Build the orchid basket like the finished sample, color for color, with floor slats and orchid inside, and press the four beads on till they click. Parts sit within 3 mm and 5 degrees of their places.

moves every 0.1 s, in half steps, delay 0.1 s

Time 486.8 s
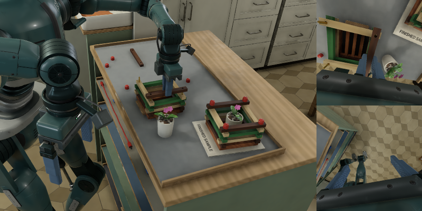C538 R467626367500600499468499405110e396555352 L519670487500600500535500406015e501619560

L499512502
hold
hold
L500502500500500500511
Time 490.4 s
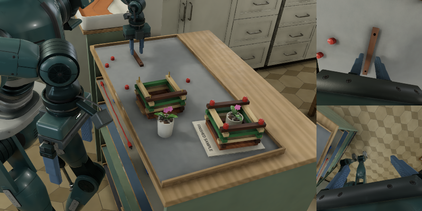C538 R467626367500600499468499405110e396555352 L490687585500600500594500534031e431585597

hold
hold
L503518499
L503534499
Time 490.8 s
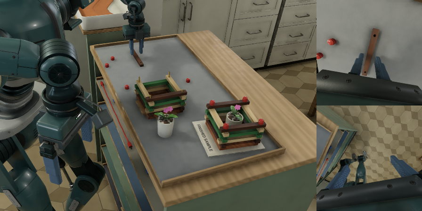C538 R467626367500600499468499405110e396555352 L490687585500600500594500534031e431585597

L503528499
L500512500
L500504500
hold
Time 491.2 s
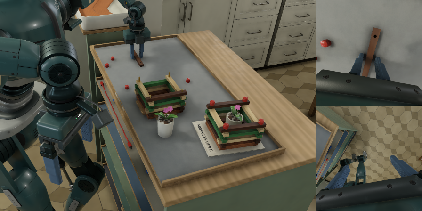C538 R467626367500600499468499405110e396555352 L490692585500600500594500534031e434587597

L500500500
L500500500500500500469
hold
hold
hold
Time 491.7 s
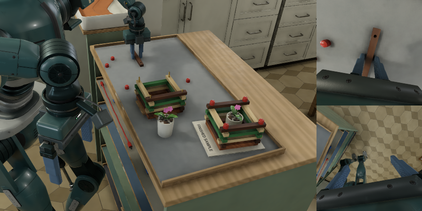C538 R467626367500600499468499405110e396555352 L490692585500600500594500534017e434587597

hold
hold
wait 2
L500490500
L500480496500502500500
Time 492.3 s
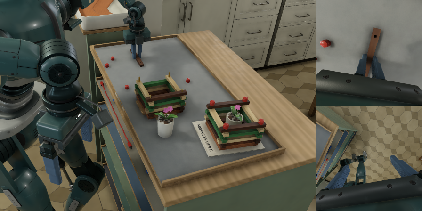C538 R467626367500600499468499405110e396555352 L490692585500600500594500534015e434587597

L505464481500512500500e481496499
L510450463499524502500
L515444444501538503500
L519444428500548500500
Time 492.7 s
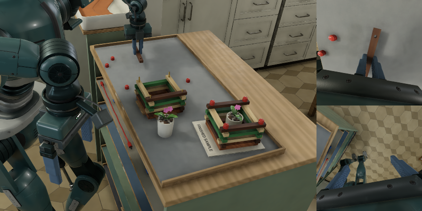C538 R467626367500600499468499405110e396555352 L492683580500600500597500522015e431586597

L522444421500552500500
L522442421500552500500
L522444421499552502500
L520448420499552502500
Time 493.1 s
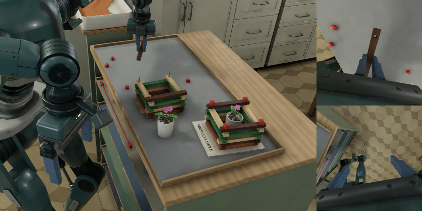C538 R467626367500600499468499405110e396555352 L497669561500600501598500479015e436587597

L521458418500552500500e552532503
L522470421498552499500e563538499
L522484421497552501500e572544496
L522496421499552502500
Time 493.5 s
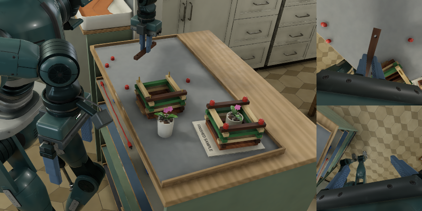C538 R467626367500600499468499405110e396555352 L500662545500600500584500446015e445593598

L522500421500552500500
L520502420500552500500
L520506422500550500500
L519512428498548499500
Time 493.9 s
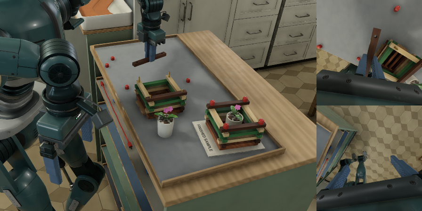C538 R467626367500600499468499405110e396555352 L505662526500600501553501415015e469605592

L515516444498538499500
L509514465500524500500
L505508483500512500500
hold
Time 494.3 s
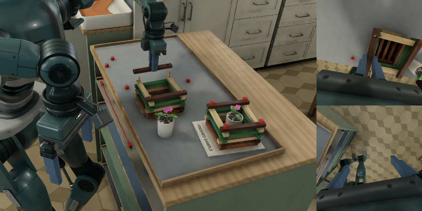C538 R467626367500600499468499405110e396555352 L508665517500600500535500406015e477609587

hold
hold
L505500491
L508500484500498500500
L508504486
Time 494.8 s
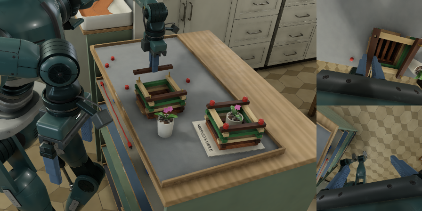C538 R467626367500600499468499405110e396555352 L508665517500600500535500406015e478610586

L504508495
L500510500
L499510502
L500510500
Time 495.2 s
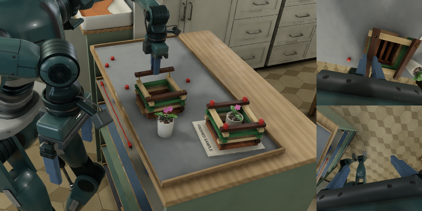C538 R467626367500600499468499405110e396555352 L509667515500600500536500407015e480612585

L500512500
hold
hold
L500500500
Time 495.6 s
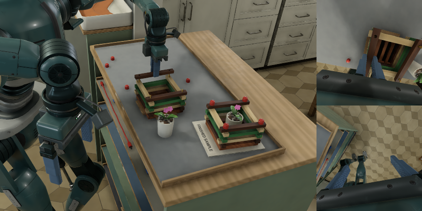C538 R467626367500600499468499405110e396555352 L509668515500600500536500407015e480612585

hold
L500504500
L500516500
L500526500
L500522500
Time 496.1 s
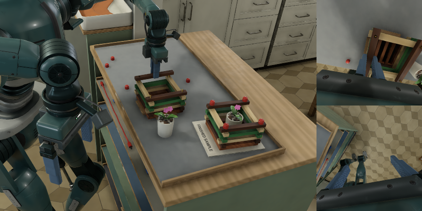C538 R467626367500600499468499405110e396555352 L509671515500600500536500407015e480613584

L500512500
hold
hold
L500502500500500500511
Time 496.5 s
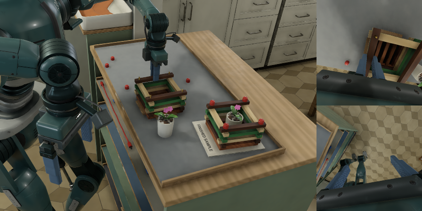C538 R467626367500600499468499405110e396555352 L509673515500600500536500407015e480613584

hold
hold
hold
L500492500
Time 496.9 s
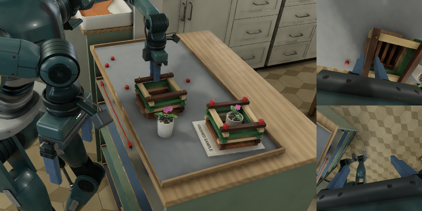C538 R467626367500600499468499405110e396555352 L509673515500600500536500407026e480613584

L500478500
L502458488
L506438468
L509440443
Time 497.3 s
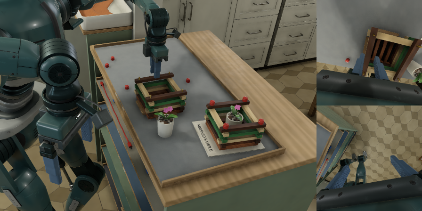C538 R467626367500600499468499405110e396555352 L510665512500600500536500407026e483613582

L515460418500502500500
L519484402500502500540
L519496396500502500540
L521500392500502500540e566512401
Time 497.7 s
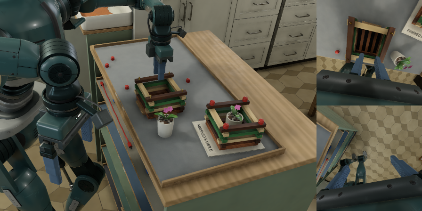C538 R467626367500600499468499405110e396555352 L513659492500600500534500406038e498618565

L520500394e556506400
L518500398e544506403
L516504403500502500500e536492407
L513516422e525486430
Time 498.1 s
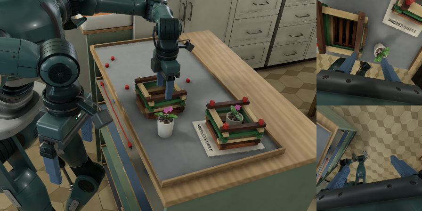C538 R467626367500600499468499405110e396555352 L517659470499600501533501406069e509618543

L510532448e511502455
L505548476
L503560493
L503556499
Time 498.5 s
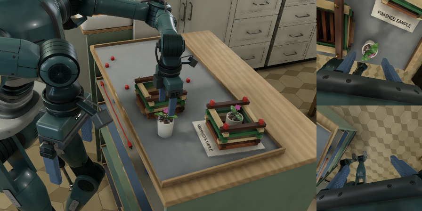C538 R467626367500600499468499405110e396555352 L518669462499600501533501406069e510620537

L499540502
L499520502
L500508500
L500502500
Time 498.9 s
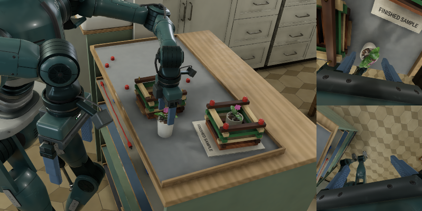C538 R467626367500600499468499405110e396555352 L518674462499600500533501406069e509623537

hold
hold
L502514501500502500500
L502530501
L502538501
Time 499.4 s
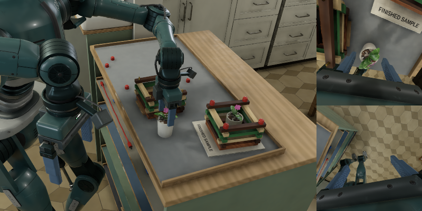C538 R467626367500600499468499405110e396555352 L518678462500600500532501405069e509624537

L500536500
L500524500
L500512500
hold
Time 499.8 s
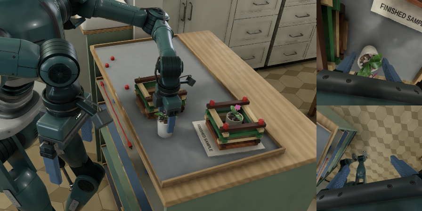C538 R467626367500600499468499405110e396555352 L518683462499600500532501405069e508626537

hold
L500500500501500498497
hold
L500500500500500500497
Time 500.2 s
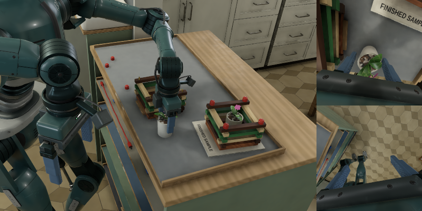C538 R467626367500600499468499405110e396555352 L518683462500600501532501405066e508627537

L500500500500500500497
L500500500500500500497
L500500500500500500497
L500500500500500500497
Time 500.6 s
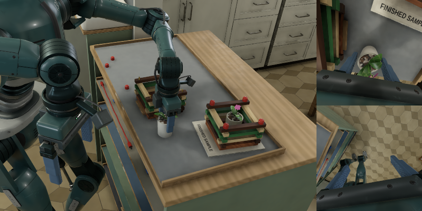C538 R467626367500600499468499405110e396555352 L518683463500600501532501405060e508627537

L500500500500500500497
L500500500500500500497
L500500500500500500497
L500500500500500500497
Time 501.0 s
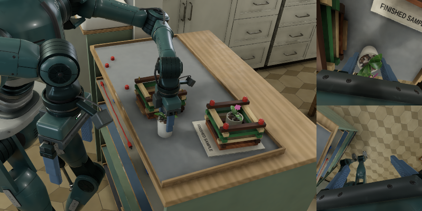C538 R467626367500600499468499405110e396555352 L518683462500600501532501405054e508627537

hold
L500500500500500500497
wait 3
L500484500
L499462502
L500434506498504499500
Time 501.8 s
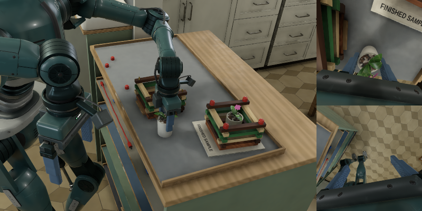C538 R467626367500600499468499405110e396555352 L519681463500600501532501405053e508625537

L499414514498512499500
L495406535500528500500
L491416557501546503500
L489440577501562503500
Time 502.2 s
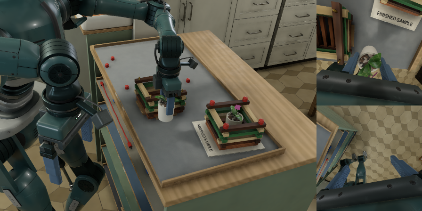C538 R467626367500600499468499405110e396555352 L518663468501600500517500402053e509616544

L489466590500570500500
L488486596500574500500
L489500594502574501500
L489520584502566501500
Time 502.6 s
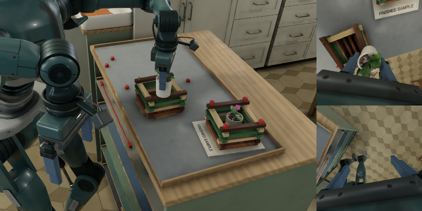C538 R467626367500600499468499405110e396555352 L516657488500600500466500406053e500612563

L490536569502556501500
L493552545502536501500
L498560523500518500500
L499550508500508500500
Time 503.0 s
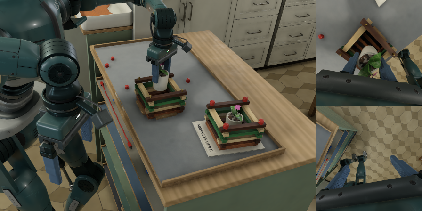C538 R467626367500600499468499405110e396555352 L514666500500600500436500423053e492614573

L499532502
L500514500
hold
hold
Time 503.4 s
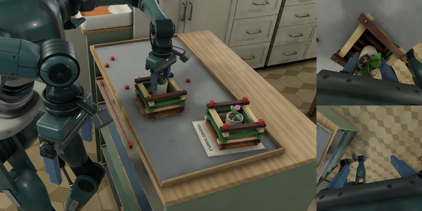C538 R467626367500600499468499405110e396555352 L514672501500600500434500425053e492615573

hold
L503512499
L504526500
L503532499
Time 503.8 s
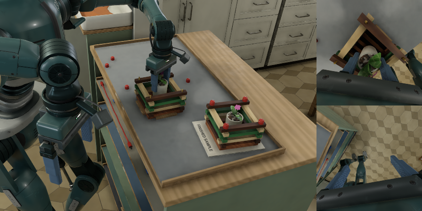C538 R467626367500600499468499405110e396555352 L514674501500600500434500425053e492616573

L502530501
L500520500
L500510500
L500504500
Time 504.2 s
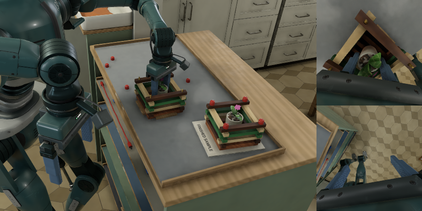C538 R467626367500600499468499405110e396555352 L514679501500600500434500425053e492618573

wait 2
L500500500
L500496500
L500496500500508500500
L500498500500514500500
L500500500500510500500
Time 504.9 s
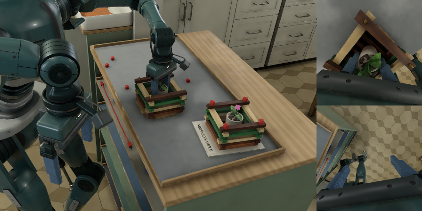C538 R467626367500600499468499405110e396555352 L514679501500600500431500427053e492618573

L500502500
hold
L500502500
hold
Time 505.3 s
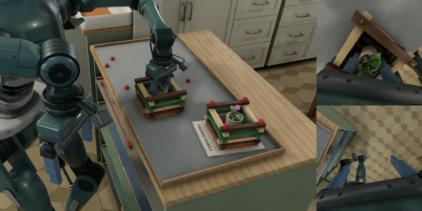C538 R467626367500600499468499405110e396555352 L514679501500600500429500429053e492618573

hold
L500502500500500500511
hold
hold
hold
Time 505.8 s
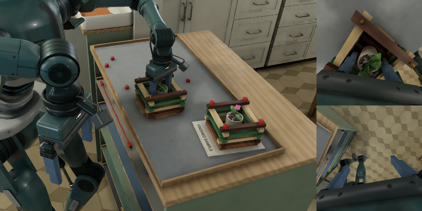C538 R467626367500600499468499405110e396555352 L514679501500600500429500429064e492618573

L500490500
L500476500
L500456500
L500438500
L500426500
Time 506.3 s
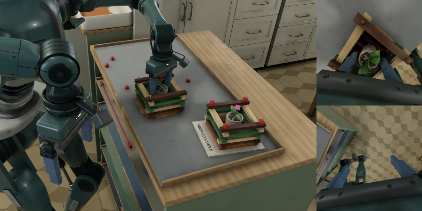C538 R467626367500600499468499405110e396555352 L514674501500600500429500429064e492616573

L501422503
L508432512499494502500
L521452530499484502500
L536474546500474500497
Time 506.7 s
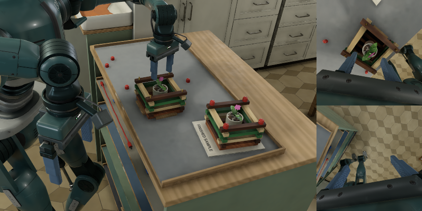C538 R467626367500600499468499405110e396555352 L516657503500600500432500427064e491611575

L543492560500468500500
L547514566500466500497
L549534568502464501497
L550552569502464501497
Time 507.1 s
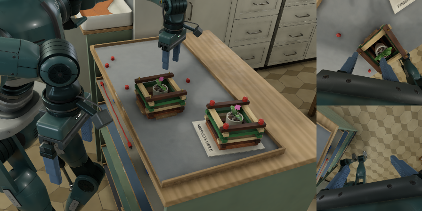C538 R467626367500600499468499405110e396555352 L525657516500600500451499413058e486610580

L549562568501466498497
L550566569501466498497
L550568569501464498497
L546568563501466498497
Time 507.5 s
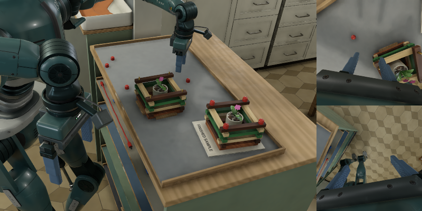C538 R467626367500600499468499405110e396555352 L536671530500600500476500403052e482611583

L539566554500470500497
L530556539500480500497
L515540521501490498497
L505522508501496498497
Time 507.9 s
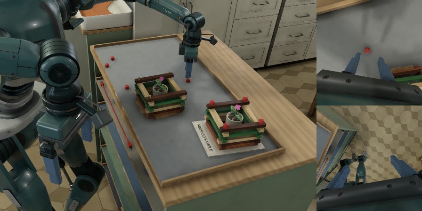C538 R467626367500600499468499405110e396555352 L544684541499600500494500400046e483614582

L501508503500498500497e505494498
L500500500500500500497
L501498498501500498497
L500500500500500500497
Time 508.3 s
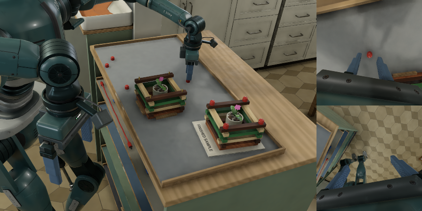C538 R467626367500600499468499405110e396555352 L544686541500600500496500400042e483614582

L500500500500500500497
L500500500500500500497
L500500500500500500495
L500514500
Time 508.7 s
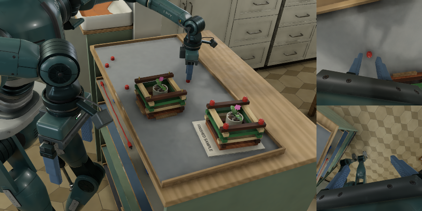C538 R467626367500600499468499405110e396555352 L544686541500600500496500400036e483614582

L503536499
L503536499
L501520498
hold
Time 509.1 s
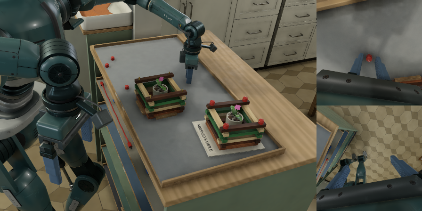C538 R467626367500600499468499405110e396555352 L545691541500600500496500400032e484615581

hold
L500500500500500500468
hold
hold
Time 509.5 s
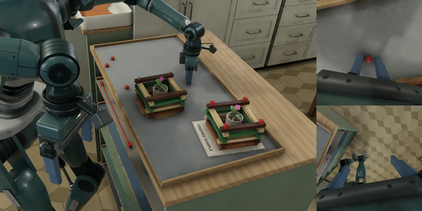C538 R467626367500600499468499405110e396555352 L545692541500600500496500400029e484616581

hold
hold
hold
L500490500
L498476499
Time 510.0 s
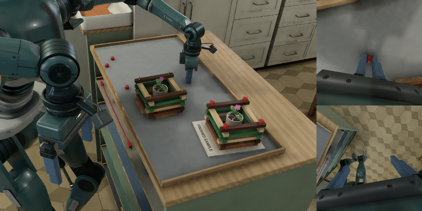C538 R467626367500600499468499405110e396555352 L545692541500600500496500400016e484615581

L496460494
L489446483
L477440461500498500500
L464438443
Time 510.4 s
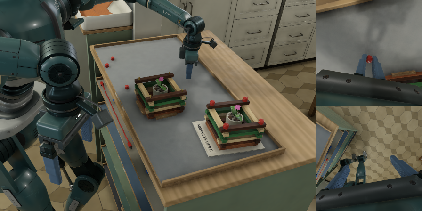C538 R467626367500600499468499405110e396555352 L543684539500600500496500400016e483613582

L455438433500496500500
L453440428
L452440425499496502500
L454440426499496502500
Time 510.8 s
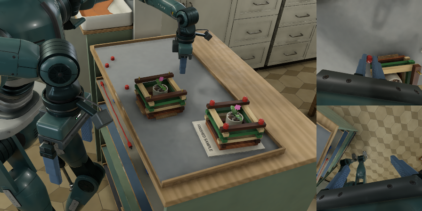C538 R467626367500600499468499405110e396555352 L534670526501600500498500400016e484611582

L454446426499496502500
L452456425500496500500
L452476425
L454490426500498500500e535504464
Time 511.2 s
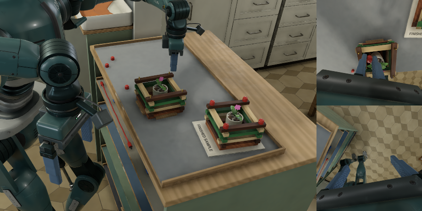C538 R467626367500600499468499405110e396555352 L524659510500600500501500400016e490611577

L453498428499496502500e536506458
L453502428499496502500e537506454
L453510428498496499500e537510450
L456514431498496499500e534516447
